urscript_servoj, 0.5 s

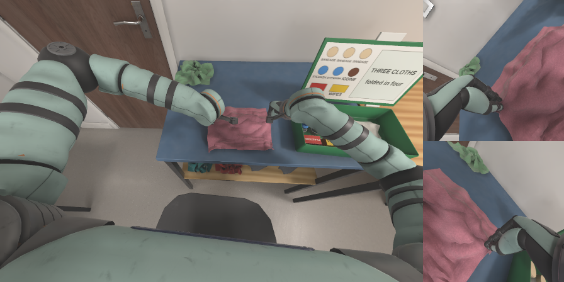R joints 42 51 -37 120 67 -101 84, 487 -181 884, -4 0 -100, 99 11 -4, 0, tips 11 39 103, 17 37 104, 2 42 107. L joints 91 40 -92 115 76 -96 137, 464 43 883, -3 0 -100, -100 -8 3, 0, tips 13 -33 105, 19 -44 106, 4 -40 105. Torso joints 235. Base. Head 6 54. Camera 133 6 1341, 46 6 -88, 10 -99 -1
servoj([0.7394, 0.8856, -0.6544, 2.0933, 1.1679, -1.7635, 1.4682]) # right
rq_move(255) # right
set_thumb([0.011, 0.039, 0.103]) # right
set_index([0.017, 0.037, 0.104]) # right
set_middle([0.002, 0.042, 0.107]) # right
servoj([1.5922, 0.6979, -1.6040, 2.0040, 1.3208, -1.6814, 2.3965]) # left
rq_move(255) # left
set_thumb([0.013, -0.033, 0.105]) # left
set_index([0.019, -0.044, 0.106]) # left
set_middle([0.004, -0.040, 0.105]) # left
set_torso([0.235])
set_base([0.000, 0.000, 0.0000])
set_head([0.1010, 0.9494])

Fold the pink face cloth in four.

servoj([0.8302, 0.9639, -0.6358, 2.2125, 1.4244, -1.9578, 1.6655]) # right
rq_move(254) # right
set_thumb([0.017, 0.064, 0.088]) # right
set_index([0.015, 0.021, 0.095]) # right
set_middle([0.005, 0.029, 0.099]) # right
servoj([1.6897, 0.7551, -1.5520, 2.0930, 1.5053, -1.7100, 2.3821]) # left
set_thumb([0.016, -0.066, 0.088]) # left
set_index([0.015, -0.022, 0.095]) # left
set_middle([0.004, -0.031, 0.099]) # left
